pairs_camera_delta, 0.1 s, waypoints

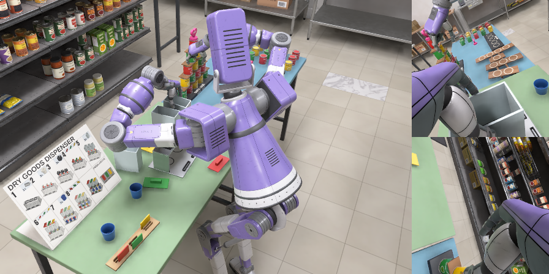R -53 -384 1957, -8 48 88, -99 7 -12, 38, tips 15 10 125, 15 83 126, 6 44 74, -10 40 66. L -128 -157 1699, 15 77 62, -37 63 -69, 35, tips 15 -12 125, 15 -79 125, 7 -45 63, -10 -42 56. Base. Camera 1248, 3 -78 -63

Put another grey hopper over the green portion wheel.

R: position x=+0 y=+0 z=+0 rotation rx=-0.3 ry=-0.3 rz=-0.3 grip=+1 thumb thumb_x=-1 thumb_y=+0 thumb_z=+0 index index_x=+0 index_y=+0 index_z=+0 middle middle_x=+0 middle_y=+0 middle_z=+0 ring ring_x=+0 ring_y=+0 ring_z=-1 | L: position x=-6 y=-5 z=+12 rotation rx=-4.9 ry=+1.3 rz=-1.8 grip=-14 thumb thumb_x=+1 thumb_y=-19 thumb_z=-2 index index_x=+2 index_y=+19 index_z=-3 middle middle_x=+0 middle_y=+0 middle_z=+0 ring ring_x=+0 ring_y=+1 ring_z=+0 | base forward=+0 left=+0 turn_left=+0.0
